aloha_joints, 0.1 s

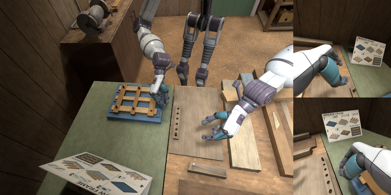R joints 38 21 -53 97 7 -58 90, 684 80 117, 15 55 -82, 95 -32 -4, 0, tips 21 43 153, 25 70 155, 8 54 81. L joints 56 61 -66 88 62 -17 71, 783 348 221, 28 -69 -67, -92 -39 2, 28, tips 22 -24 153, 22 -92 155, 9 -55 93. Torso joints 552. Camera 1134 376 892, -44 -42 -79, -55 82 -13
[0.979, 1.066, -1.144, 1.530, 1.079, -0.302, 1.246, 0.24, 0.022, -0.024, 0.153, 0.022, -0.092, 0.155, 0.009, -0.055, 0.093, 0.670, 0.372, -0.933, 1.690, 0.116, -1.008, 1.579, 0.00, 0.021, 0.043, 0.153, 0.025, 0.070, 0.155, 0.008, 0.054, 0.081, 0.552]

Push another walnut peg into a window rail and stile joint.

[0.979, 1.066, -1.142, 1.532, 1.076, -0.304, 1.249, 0.24, 0.022, -0.024, 0.153, 0.022, -0.092, 0.155, 0.009, -0.055, 0.093, 0.673, 0.538, -0.953, 1.769, 0.354, -0.875, 1.434, 0.00, 0.022, 0.052, 0.150, 0.026, 0.060, 0.152, 0.008, 0.055, 0.079, 0.552]
